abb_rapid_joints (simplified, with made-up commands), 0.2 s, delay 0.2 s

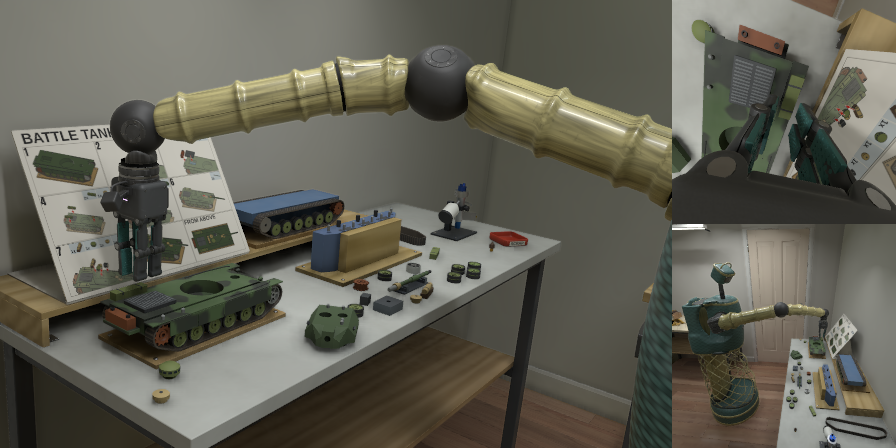R joints 106 3 53 50 -54 -75 -49, 969 45 121, 0 -1 -100, 100 -6 0, 26. Torso joints 625. Camera 119 772 512, 52 -81 -26, -83 -55 7
MoveAbsJ [106.0,2.6,53.4,50.2,-54.3,-75.2,-49.2], v10, fine, tool0;
g_MoveTo 26.2;
Set_torso [625.3];

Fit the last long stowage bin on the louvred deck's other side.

MoveAbsJ [110.1,12.6,52.1,62.2,-56.0,-72.8,-52.0], v300, fine, tool0;
